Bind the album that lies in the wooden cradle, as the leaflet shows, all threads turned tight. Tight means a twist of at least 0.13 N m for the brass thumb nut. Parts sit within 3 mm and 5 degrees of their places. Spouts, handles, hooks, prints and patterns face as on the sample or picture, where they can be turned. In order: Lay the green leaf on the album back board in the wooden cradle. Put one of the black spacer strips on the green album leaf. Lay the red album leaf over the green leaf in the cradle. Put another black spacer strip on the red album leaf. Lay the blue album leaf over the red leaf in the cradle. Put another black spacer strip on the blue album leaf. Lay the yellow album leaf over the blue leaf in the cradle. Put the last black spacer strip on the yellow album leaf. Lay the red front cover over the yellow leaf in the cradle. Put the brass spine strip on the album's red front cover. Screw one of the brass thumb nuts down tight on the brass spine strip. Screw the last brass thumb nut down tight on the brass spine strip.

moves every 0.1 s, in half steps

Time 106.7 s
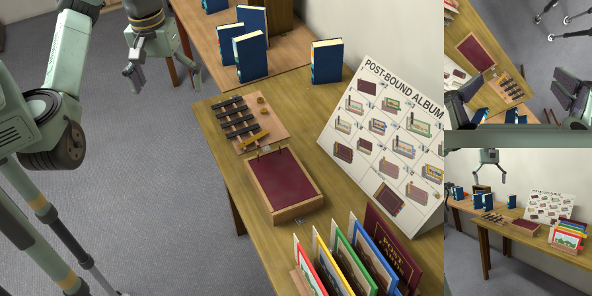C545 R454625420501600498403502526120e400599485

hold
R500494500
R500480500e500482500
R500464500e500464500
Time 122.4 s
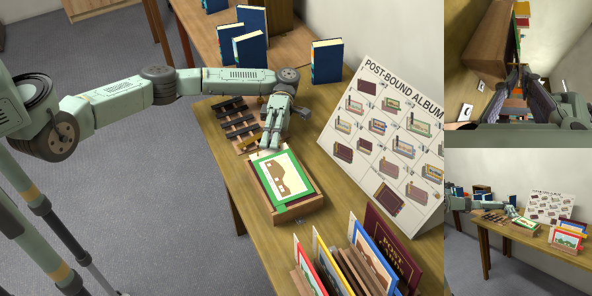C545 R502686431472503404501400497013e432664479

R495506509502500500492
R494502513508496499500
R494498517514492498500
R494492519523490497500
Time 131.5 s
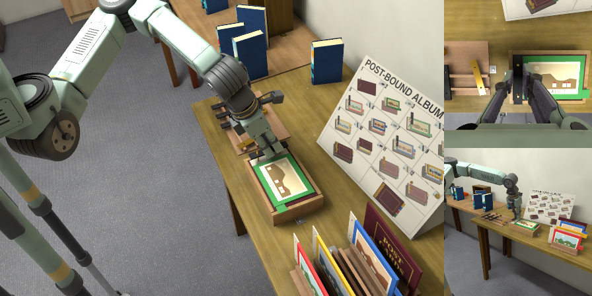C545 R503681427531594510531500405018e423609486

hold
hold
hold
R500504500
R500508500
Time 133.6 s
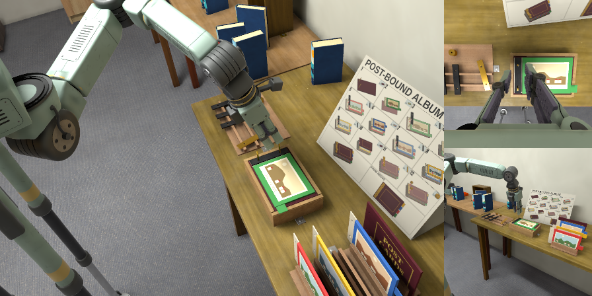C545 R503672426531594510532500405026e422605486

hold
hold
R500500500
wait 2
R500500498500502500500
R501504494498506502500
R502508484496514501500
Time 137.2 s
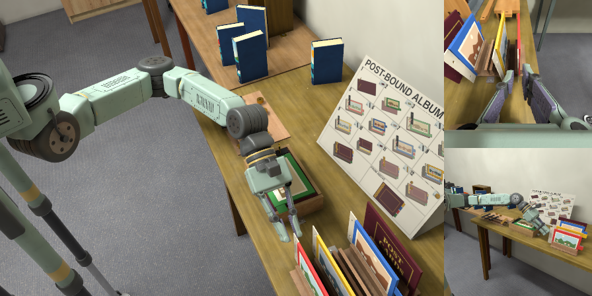C545 R508684366526557422405501469016e432659482

R507524477
R506512485
R503506490
hold
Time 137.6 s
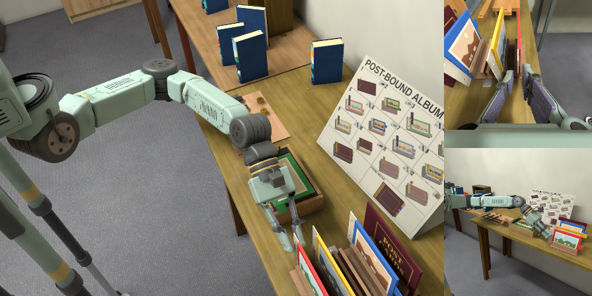C545 R509686363526557422405501469016e434660479

R500502500
hold
R500500500
hold
R500500500500500500484
R500500500
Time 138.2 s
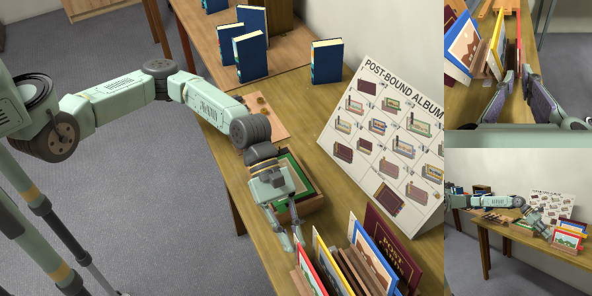C545 R509687363526557422405501469012e435660479

hold
hold
hold
hold
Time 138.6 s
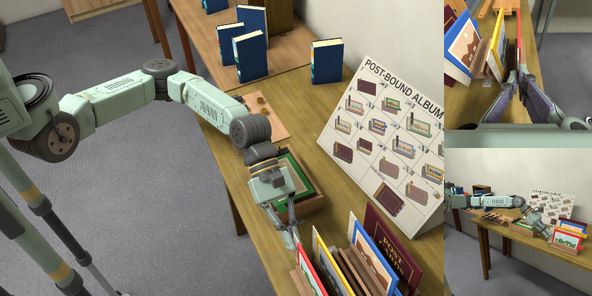C545 R509687363526557422405501469002e435660479

hold
hold
R500490500
R500478502
R497460506
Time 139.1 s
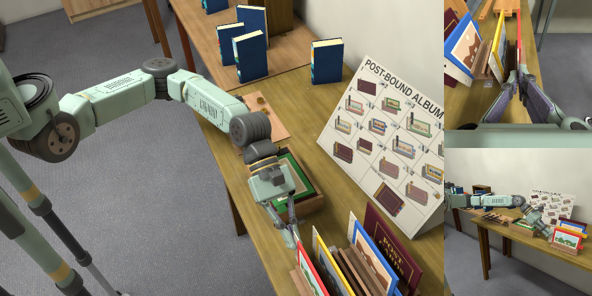C545 R509684363526557422405501468002e435659479

R497444510
R494428519
R490418531
R486422545500502504500
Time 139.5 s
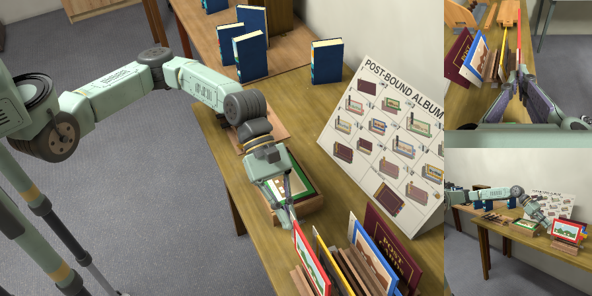C545 R507670367526557422405501468002e433652482

R483434552497502508500
R483452556494500513500
R483468558494500519500
R487482557491500527500
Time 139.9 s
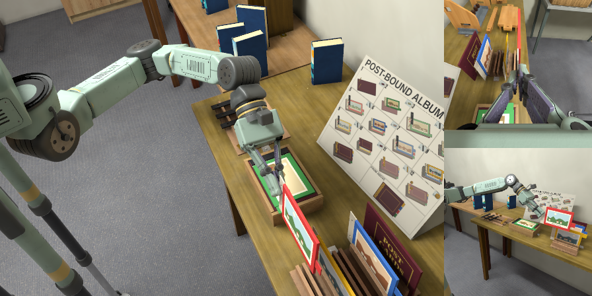C545 R503659379521557421405491469002e427649487

R489492555490500533500
R492500549488502535500
R494504548487502537500
R496506548487500537500
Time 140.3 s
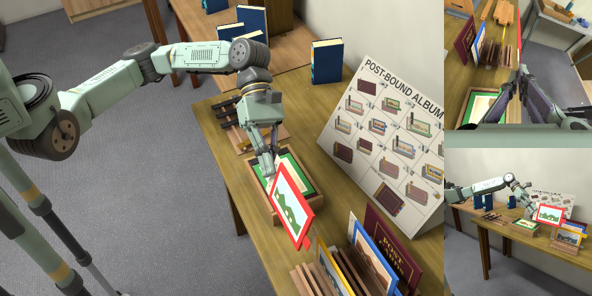C545 R501658390506554416411466471002e424651488

R498508548489500537500
R498510546489500537500
R500512546489500537500
R500512546490500535500
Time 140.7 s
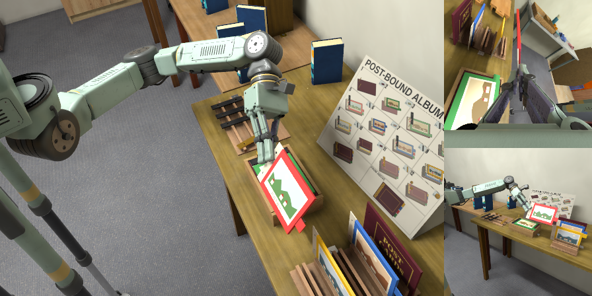C545 R501660400493546412424440475002e424654487

R500512546488500535500
R500514546488500535500
R500518546489500537500
R501518544489500537500
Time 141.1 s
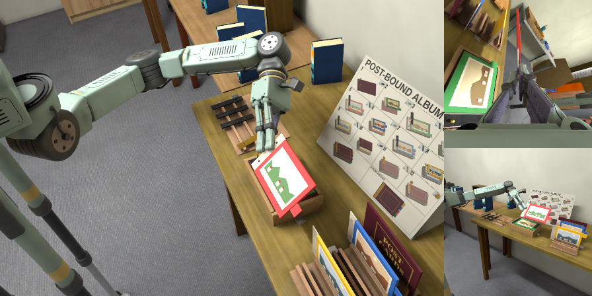C545 R501662409484536408439423480002e425656486

R501518542489500537500
R503520545487500537500
R503522541488500535500
R503526541490500535500
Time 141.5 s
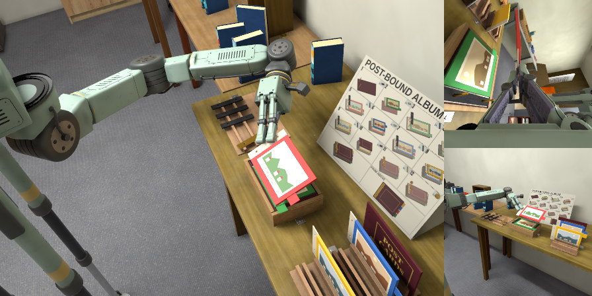C545 R501667420475520405466407489002e427659484

R503528539489500537500
R504530535490500533500
R502532531490500529500
R501532524493500525500
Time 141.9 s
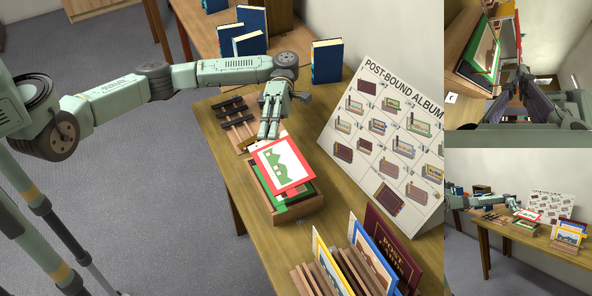C545 R502673427472506404490401497002e429663481

R502528518494500519500
R501522512497500512500
R501516506
hold
